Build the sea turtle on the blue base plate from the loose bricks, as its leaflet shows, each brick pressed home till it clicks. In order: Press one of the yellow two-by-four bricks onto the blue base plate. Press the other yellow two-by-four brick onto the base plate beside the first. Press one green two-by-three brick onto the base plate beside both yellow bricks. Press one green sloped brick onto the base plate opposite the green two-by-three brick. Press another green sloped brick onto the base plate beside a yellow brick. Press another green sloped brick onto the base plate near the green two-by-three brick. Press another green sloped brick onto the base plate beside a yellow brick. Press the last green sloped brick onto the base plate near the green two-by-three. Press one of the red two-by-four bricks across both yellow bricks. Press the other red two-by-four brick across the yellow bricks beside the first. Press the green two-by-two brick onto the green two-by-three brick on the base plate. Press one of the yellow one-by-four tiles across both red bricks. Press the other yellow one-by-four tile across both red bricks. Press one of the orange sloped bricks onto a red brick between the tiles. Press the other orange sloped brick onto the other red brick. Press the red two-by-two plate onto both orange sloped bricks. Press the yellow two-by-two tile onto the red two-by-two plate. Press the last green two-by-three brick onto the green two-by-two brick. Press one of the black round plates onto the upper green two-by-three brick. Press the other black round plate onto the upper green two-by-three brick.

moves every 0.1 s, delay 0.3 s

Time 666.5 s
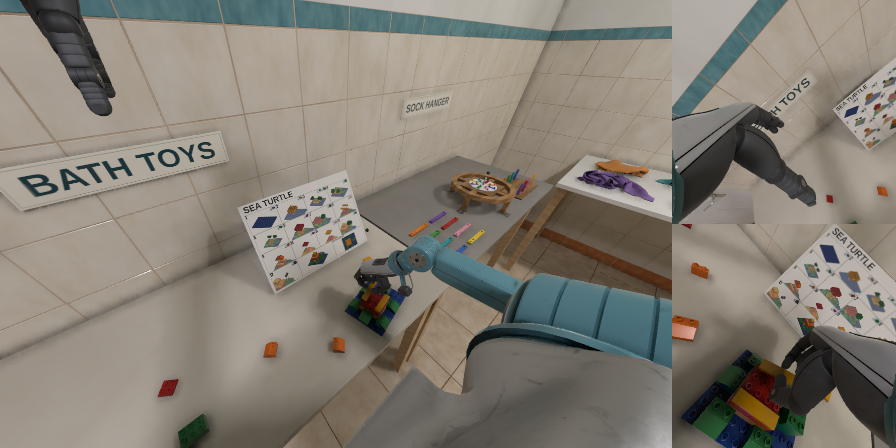C537 R523640351494599492419500559004t518533607i519559607m506544563e598588292 L437508316500600500563500423096t515512623i521394624m504394625e420503248

R499508499
R500503500499500500500t500504497
hold
R500500500
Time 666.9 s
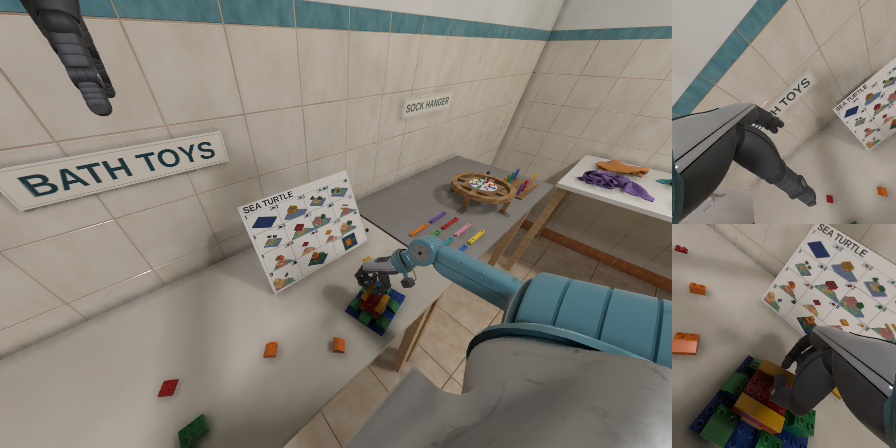C537 R523642351485597481421500561004t518533607i519559607m506544563e597589293 L437508316500600500563500423096t515512623i521394624m504394625e420503248

hold
hold
hold
R500506500501500500500
R500510500
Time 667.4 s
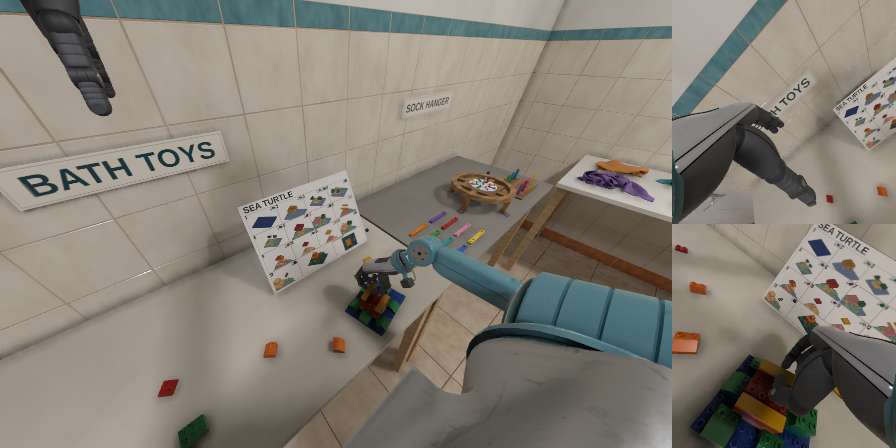C537 R523642351485597480421500561004t518533607i519559607m506544563e597589294 L437508316500600500563500423096t515512623i521394624m504394625e420503248

R500509499
R500505499
R500502500
hold
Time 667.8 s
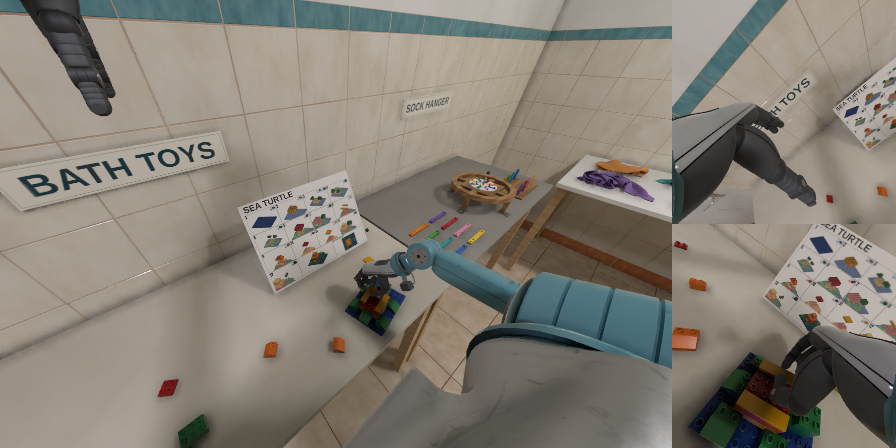C537 R523645351485597481421500561004t518533607i519559607m506544563e597590293 L437508316500600500563500423096t515512623i521394624m504394625e420503248

R500501501
hold
hold
R499501501
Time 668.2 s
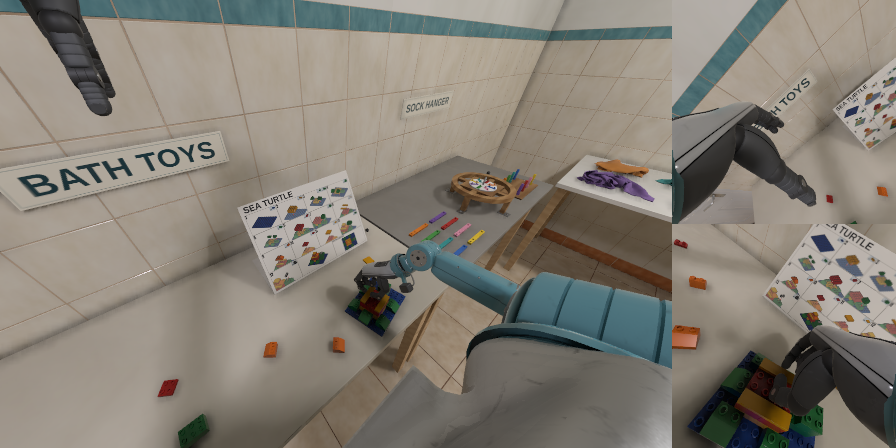C537 R522646351485597481421500561004t518533607i518559607m506544563e596590293 L437508316500600500563500423096t515512623i521394624m504394625e420503248

hold
R500501501
hold
hold
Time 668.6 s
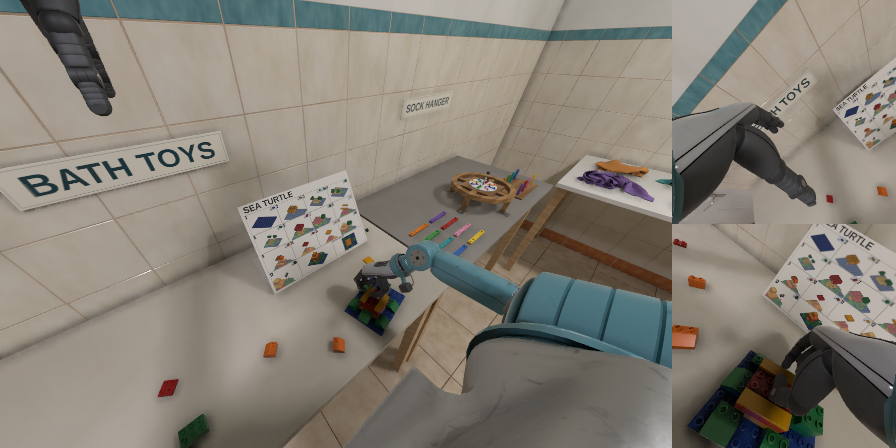C537 R522646351485597481421500561004t518533607i518559607m506544563e596590293 L437508316500600500563500423096t515512623i521394624m504394625e420503249

R500501499
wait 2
Rt500502499i500498499
Rt500500501i500499500
R501500500t500499500i500501500
Rt500498500i500502500
R500500500t500498500
Rt500499500
Rt500498500i499503500m500499504
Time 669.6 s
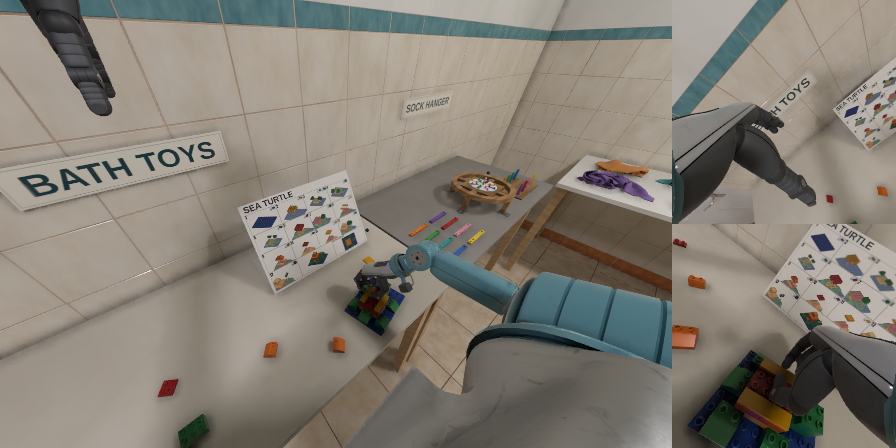C537 R522646351485597481421500561005t517533607i518560608m506544563e596590293 L437508316500600500563500423096t515512623i521394624m504394625e420503248

Rm500499507
Rm500499507
Ri500501500m500500506
R500497500m500500504
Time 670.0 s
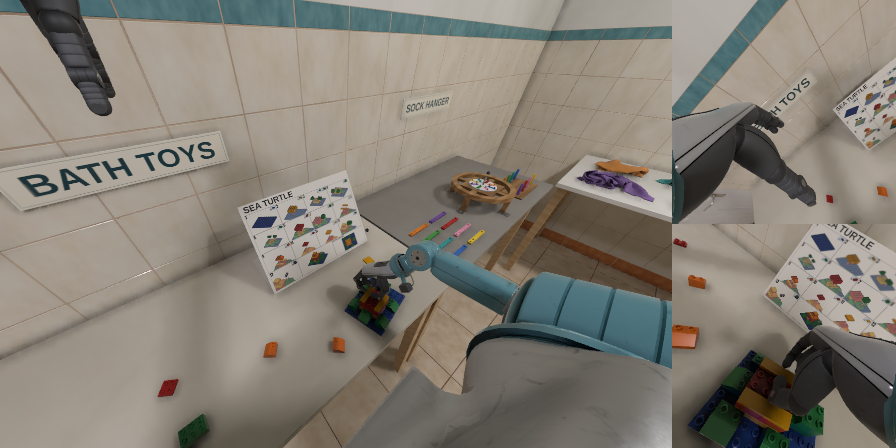C537 R522646351485597481421500561008t517530606i518563607m506544565e596590293 L437508316500600500563500423096t515512623i521394624m504394625e420503248

R500492500
R500492500506500496500t500505500i500495500m500500502
R499495499516499488500e502502492
R499498498518499487500i501495500
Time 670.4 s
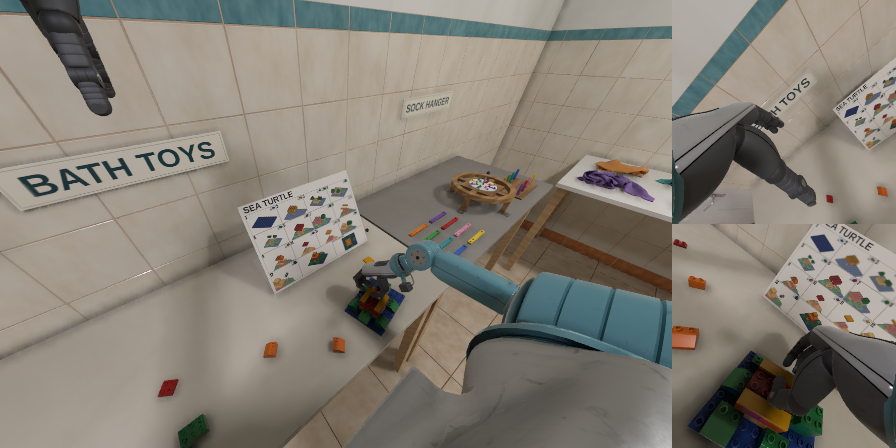C537 R522645351485597481421500561009t518529606i518564608m506543573e596590293 L437508316500600500563500423096t515512623i521394624m504394625e420503248

R499499499510500493500t500502500i501495500
R500501500i501495500
Rt500502500i500495500
R500502500t500502500i500495500
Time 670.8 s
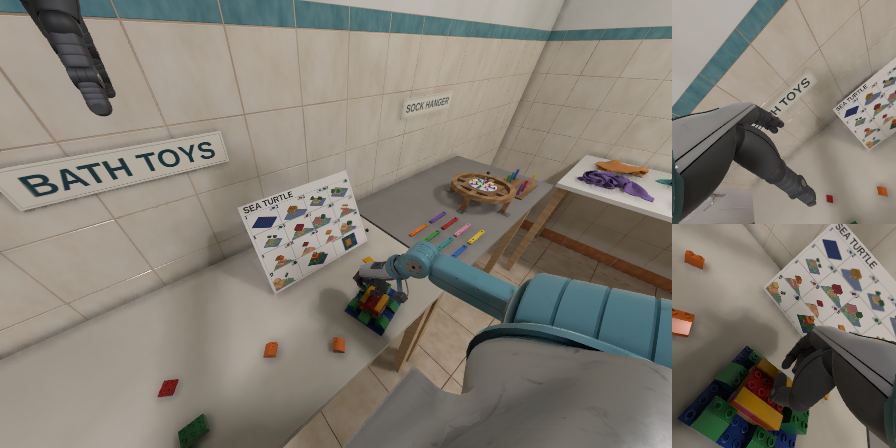C537 R523643351499600500420499560002t518534607i518559608m506543574e597591291 L437508316500600500563500423096t515512623i521394624m504394625e420503249

R500504500t500503500i500496500
R500506500t500503500
R500508500t500503500
R500510500t500504500
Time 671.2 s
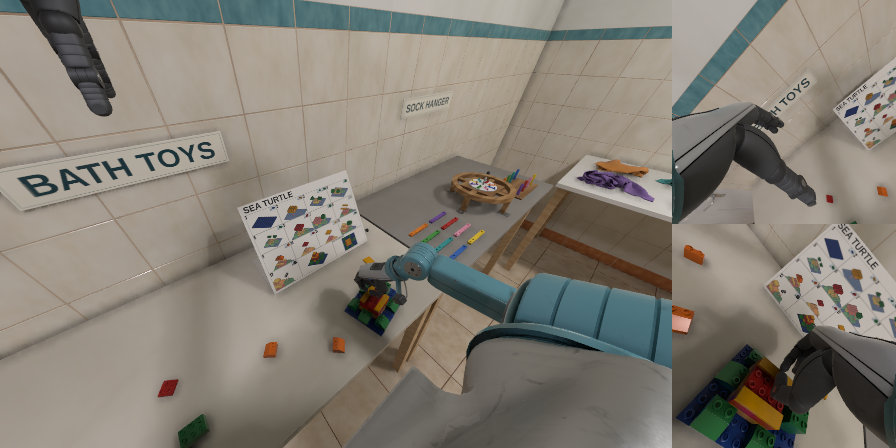C537 R523644351500600501420499561000t518536607i519553608m506543574e597591290 L437508316500600500563500423096t515512623i521394624m504394625e420503248

R501512500t500504500
R501511500t500504500
R501511499t500500499i500499500
Rt501502499i501497500m500500498
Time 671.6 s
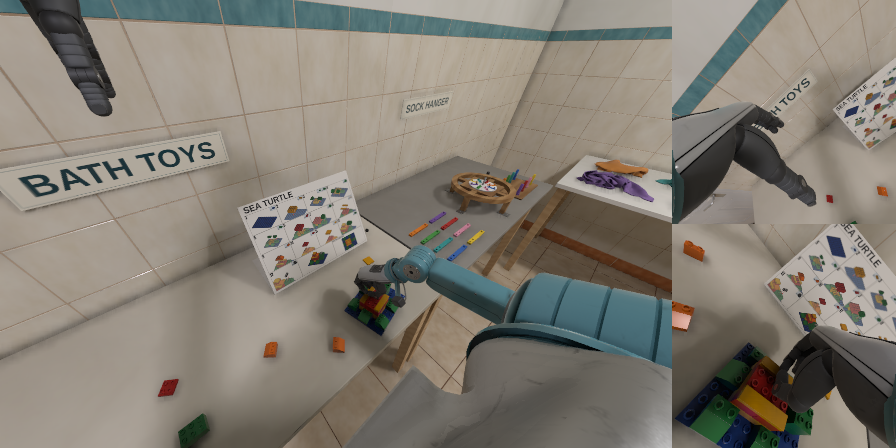C537 R522646352499600501420499561000t517540606i519551607m506543574e596592290 L437508316500600500563500423096t515512623i521394624m504394625e420503249

Rt501504498i501496499m500500497
Rm500500497
R502507498t500503499i500498500
R502503498t500499500i499503501m500500501
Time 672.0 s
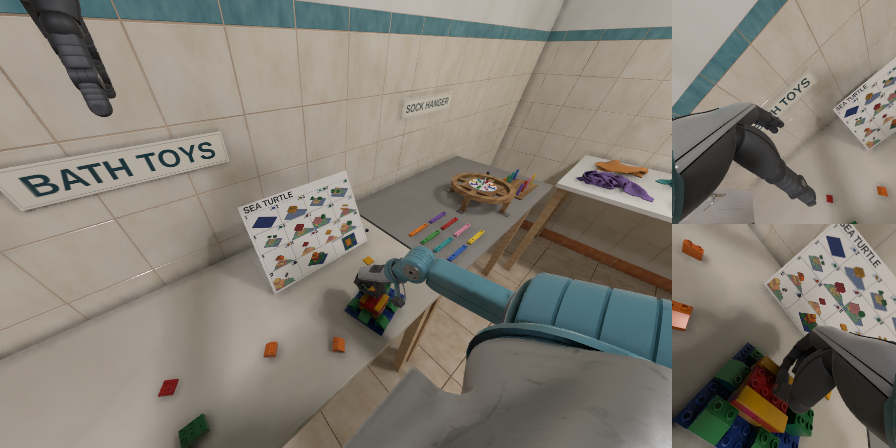C537 R522646352499600502420498561000t518539605i520550606m506543572e596592290 L437508316500600500563500423096t515512623i521394624m504394625e420504249

R501497498t500494502i499509502m500500503
R501490498t500493502i498511502
R500486500
R500488500
R500492500
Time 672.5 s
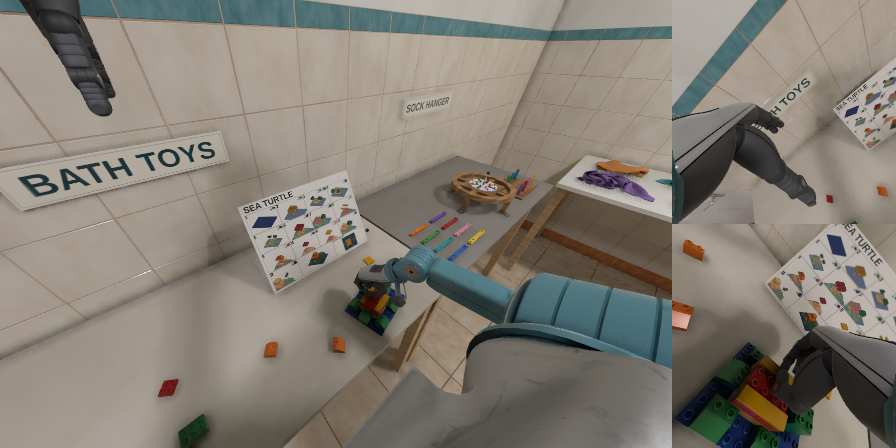C537 R523646351499600500420499561000t518538605i520553606m506543572e596592290 L437508316500600500563500423096t515512623i521394624m504394625e420503248

hold
hold
hold
B501503497
